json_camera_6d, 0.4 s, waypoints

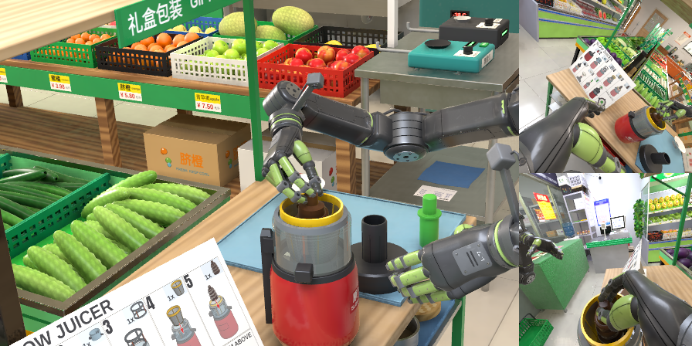R 92 32 1447, 54 80 -26, -66 20 -73, 12, tips 16 35 124, 23 59 124, 5 67 124, -10 43 55, -22 42 50. L 236 105 1126, -5 6 100, 89 -44 7, 96, tips 15 12 123, 21 -106 124, 4 -106 125, -13 -107 122, -28 -104 102. Base. Camera 905, -6 -92 -40
{"right": {"position": [0.092, 0.032, 1.447], "rotation": [0.528, -0.566, -0.634, -0.656, 0.203, -0.727], "gripper": 0.012, "thumb": [0.016, 0.035, 0.124], "index": [0.023, 0.059, 0.124], "middle": [0.005, 0.067, 0.124], "ring": [-0.010, 0.043, 0.055], "little": [-0.022, 0.042, 0.050]}, "left": {"position": [0.236, 0.105, 1.126], "rotation": [-0.447, -0.894, 0.031, 0.893, -0.445, 0.071], "gripper": 0.096, "thumb": [0.015, 0.012, 0.123], "index": [0.021, -0.106, 0.124], "middle": [0.004, -0.106, 0.125], "ring": [-0.013, -0.107, 0.122], "little": [-0.028, -0.104, 0.102]}, "base": [0.000, 0.000, 0.000]}

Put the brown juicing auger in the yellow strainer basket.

{"right": {"position": [0.093, 0.044, 1.453], "rotation": [0.508, -0.552, -0.661, -0.694, 0.193, -0.694], "gripper": 0.000, "thumb": [0.013, 0.054, 0.116], "index": [0.023, 0.059, 0.124], "middle": [0.006, 0.051, 0.118], "ring": [-0.010, 0.043, 0.056], "little": [-0.021, 0.042, 0.051]}, "left": {"position": [0.236, 0.105, 1.126], "rotation": [-0.450, -0.893, 0.029, 0.891, -0.447, 0.080], "gripper": 0.096, "thumb": [0.015, 0.012, 0.123], "index": [0.021, -0.106, 0.124], "middle": [0.004, -0.106, 0.125], "ring": [-0.013, -0.107, 0.122], "little": [-0.028, -0.104, 0.102]}, "base": [0.000, 0.000, 0.000]}
